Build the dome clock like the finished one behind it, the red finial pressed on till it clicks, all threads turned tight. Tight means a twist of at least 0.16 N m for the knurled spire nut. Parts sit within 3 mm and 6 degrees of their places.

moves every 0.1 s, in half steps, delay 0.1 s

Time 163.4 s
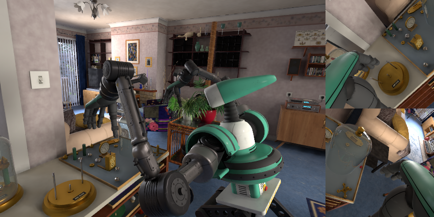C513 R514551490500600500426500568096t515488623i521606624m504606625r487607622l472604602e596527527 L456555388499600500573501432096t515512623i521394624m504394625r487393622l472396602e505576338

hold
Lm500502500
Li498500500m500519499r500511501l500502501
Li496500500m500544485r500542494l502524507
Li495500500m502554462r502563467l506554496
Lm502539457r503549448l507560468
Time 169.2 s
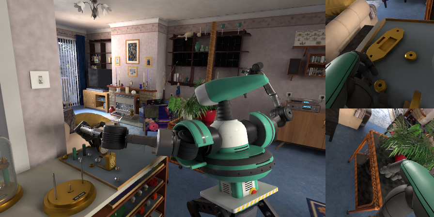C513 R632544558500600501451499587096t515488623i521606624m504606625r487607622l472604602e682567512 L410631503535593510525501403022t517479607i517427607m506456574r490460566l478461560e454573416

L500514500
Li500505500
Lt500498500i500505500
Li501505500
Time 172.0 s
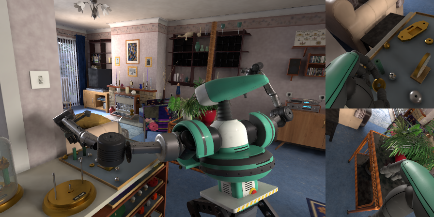C513 R632544558500600501451499587096t515488623i521606624m504606625r487607622l472604602e682567512 L398608465533593514552494415010t517471607i518437608m506455564r490458557l478459552e459574389

L489484391494480498500
L495482391495480496500l500499500
L500480390495480496500e527536459
L504478390494480498500e528530462
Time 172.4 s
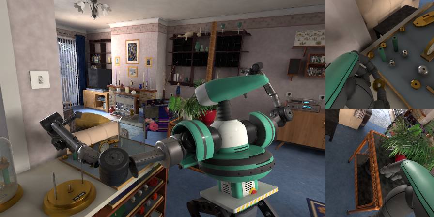C513 R632544558500600501451499587096t515488623i521606624m504606625r487607622l472604602e682567512 L396605442532593517565492424010t517471607i518437608m506455563r490457557l478458551e464584378

L511476390494480498500
L516474393495480496500
L521474392495480496500
L524472394495480496500
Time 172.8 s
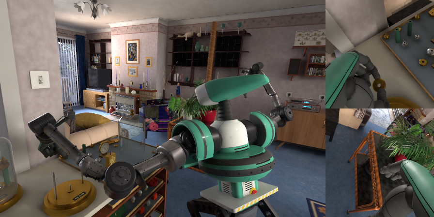C513 R632544558500600501451499587096t515488623i521606624m504606625r487607622l472604602e683567512 L399600418531593520576488436010t517471607i518437608m506455563r490457557l478458551e471591371

L527472397495480496500e527514474
L528476406495482496500
L526484416495486496500
L517494440497490497500e520502482
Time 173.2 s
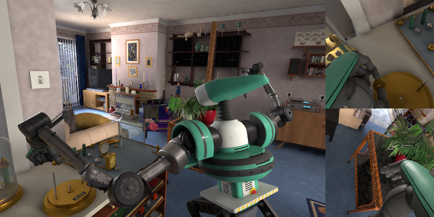C513 R632544558500600501451499587096t515488623i521606624m504606625r487607622l472604602e682567512 L405595397530593522584485449010t517471607i518437608m506455563r490457557l478458551e476596366

L509502465498494499500e519494479
L505504483498498499500t500496497i501506497m500500499r500500499
Lt500498498i501504498
Lm500501501r500500501l501501501
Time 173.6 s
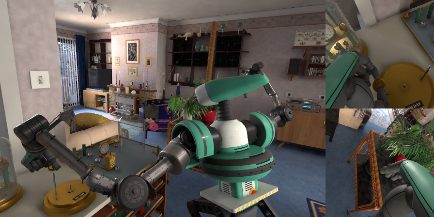C513 R632544558500600501451499587096t515488623i521606624m504606625r487607622l472604602e682567512 L407595390530593523586484452010t517471607i518437608m506455563r490457556l478458551e480596362

L499498502m500501503r500501502l501501502
Lr500501502
Lm500500502r500501502
L500500500499500497500
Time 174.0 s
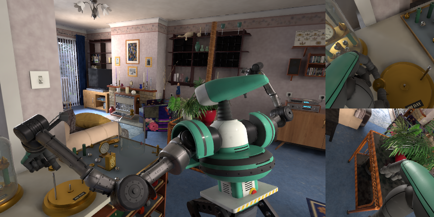C513 R632544558500600501451499587096t515488623i521606624m504606625r487607622l472604602e683567512 L407595390530593522586483452010t517471607i518437608m506456565r490458558l479459553e480596362

L501504498496500494500
L501508498492500493500
L502508501492500493500e501488496
L502508501495500496500e502490494
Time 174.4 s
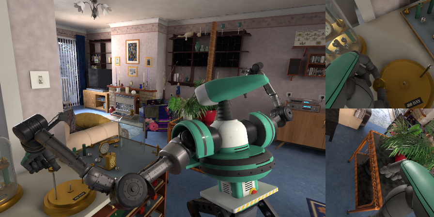C513 R632544558500600501451499587096t515488623i521606624m504606625r487607622l472604602e682567512 L407597389534592519586478453010t517471607i518437608m506456566r490459559l479459553e479594363

L501508498e508492490
L501510498
L500510500
L500506500
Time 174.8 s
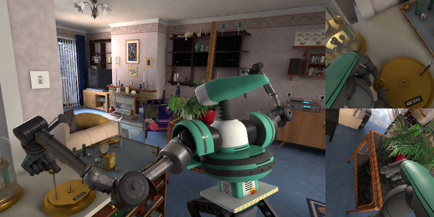C513 R632544558500600501451499587096t515488623i521606624m504606625r487607622l472604602e683567512 L407599389535592518585476453010t517471607i518437608m506456566r490459559l479459553e480593361

L500502500
hold
hold
L500514500
L500532500
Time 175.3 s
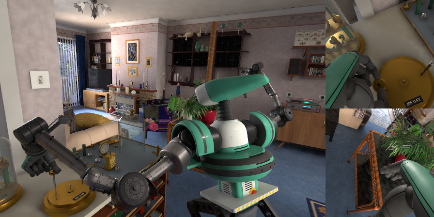C513 R632544558500600501451499587096t515488623i521606624m504606625r487607622l472604602e683567512 L407599389535592518585476453010t517471607i518437608m506456566r490459559l479459553e480593361

L500550500
L499566497m500500501l500501501
L494578500t499497499
L497572503i500502499m500500499r500499499l500500499
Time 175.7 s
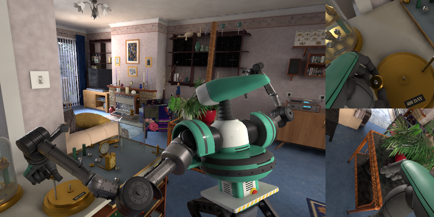C513 R632544558500600501451499587096t515488623i521606624m504606625r487607622l472604602e683567512 L408609389535592518585476453008t518471607i519441606m506456566r490459559l479459553e484597359

L501558503t500495498i500504499r500499498e518516492
L503546499t501495499i501504499m500499497r500499498l500499498e514506491
L501534498t501496499i501504500r499499498e510508495
L500522500i500502500l500499499
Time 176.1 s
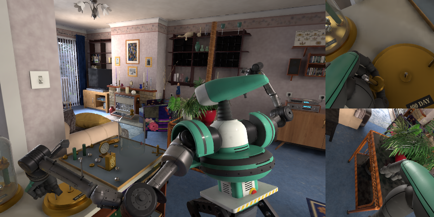C513 R632544558500600501451499587096t515488623i521606624m504606625r487607622l472604602e682567512 L407622390535592518585476453002t517466605i519444606m506455564r490458558l478459552e488601358

Lt500496499i500503500
Lt500498500i500501501
Lt500497499i500502500
L501502498503500503500t500499499i500501499
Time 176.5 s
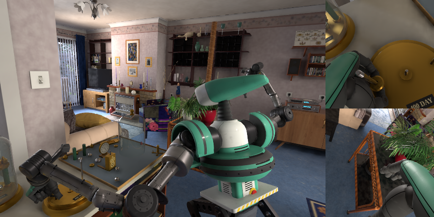C513 R632544558500600501451499587096t515488623i521606624m504606625r487607622l472604602e682567512 L407625389535592518585477453000t518465606i519445606m506455563r489457557l478458551e488602358

L501502498509500510500t500500499i500500499
L500504496511498515500t500501500i500499500
L500504494512498518500t500502500i500498500
L500502494515500517500t500503500i500497500
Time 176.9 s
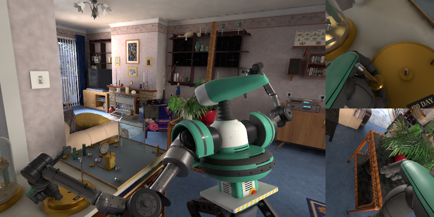C513 R632544558500600501451499587096t515488623i521606624m504606625r487607622l472604602e682567512 L407626389529593523587485453001t518465605i519445606m506455563r489457557l478458551e491605357

L501502496515500517500
L501502496510498513500t500505500i499494500m500500501r500500501l500500501
L501502498504500506500t499510502i498488501m500501505r500502504l501502503
Lt499511501i498488501m500500506r500501504l501502505
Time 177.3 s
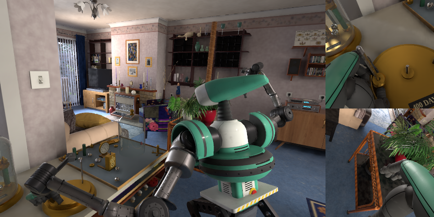C513 R632544558500600501451499587096t515488623i521606624m504606625r487607622l472604602e682567512 L407626388517593532588500453007t518469605i519441606m506455563r489457557l478458552e497611357

L500500500500500500500t499506501i499491501m500500506r500502505
Lm500500505r500500504l500500503
Lm500501504r500500502l500500502
Lm500501503r500500502l500500502
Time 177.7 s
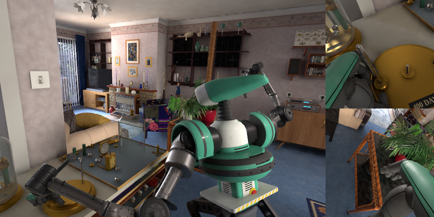C513 R632544558500600501451499587096t515488623i521606624m504606625r487607622l472604602e682567512 L406626389517593532588501452022t517479607i517428607m506455571r490459563l478460557e497612357

Lr500500502
hold
Lr500501501
Ll501501501
L500492500r500501501
L500478500
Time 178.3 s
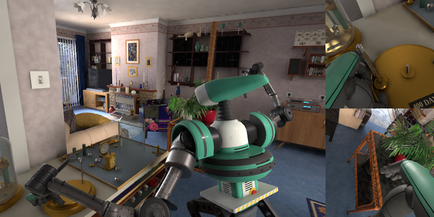C513 R632544558500600501451499587096t515488623i521606624m504606625r487607622l472604602e682567512 L407626388517593532588500452022t517479607i517428608m506456574r490460566l478461559e497612357

L500460500
L500444500
L500428500
L500414500
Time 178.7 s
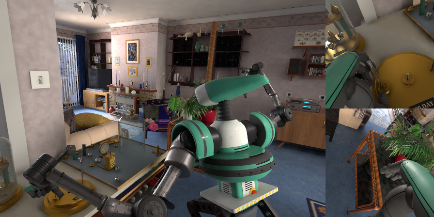C513 R632544558500600501451499587096t515488623i521606624m504606625r487607622l472604602e682567512 L407616388517593532588501453022t517479607i517428608m506456574r490460566l479461560e495609357

L500412500
L500424500e476466501
L500450500e483472500
L500478500
